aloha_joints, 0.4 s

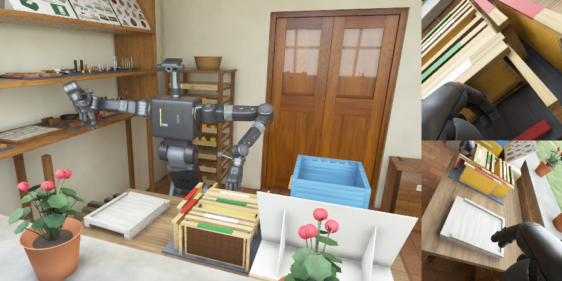R joints 103 80 -76 100 124 -89 -42, 364 -355 404, 0 0 -100, 34 94 0, 96, tips 15 -12 123, 23 106 124, 6 106 125, -10 40 66, -21 39 60. L joints 65 100 -97 120 52 -30 40, 318 448 107, -4 1 -100, -100 3 4, 23, tips 16 -28 124, 23 -66 125, 6 -67 125, -10 -40 66, -21 -39 59. Torso joints 387. Base. Camera 1685 785 785, -91 -30 -27, -32 95 1
[1.134, 1.741, -1.701, 2.090, 0.902, -0.527, 0.690, 0.24, 0.016, -0.028, 0.124, 0.023, -0.066, 0.125, 0.006, -0.067, 0.125, -0.010, -0.040, 0.066, -0.021, -0.039, 0.059, 1.790, 1.397, -1.333, 1.749, 2.162, -1.547, -0.739, 1.00, 0.015, -0.012, 0.123, 0.023, 0.106, 0.124, 0.006, 0.106, 0.125, -0.010, 0.040, 0.066, -0.021, 0.039, 0.060, 0.387, 0.000, 0.000, 0.000]

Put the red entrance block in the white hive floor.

[1.112, 1.691, -1.766, 2.043, 0.765, -0.468, 0.811, 0.31, 0.015, -0.023, 0.124, 0.024, -0.068, 0.125, 0.006, -0.069, 0.125, -0.010, -0.040, 0.066, -0.021, -0.038, 0.060, 1.790, 1.397, -1.333, 1.749, 2.162, -1.547, -0.739, 1.00, 0.015, -0.012, 0.123, 0.023, 0.106, 0.124, 0.005, 0.106, 0.125, -0.010, 0.040, 0.066, -0.021, 0.039, 0.060, 0.387, 0.000, 0.000, 0.000]
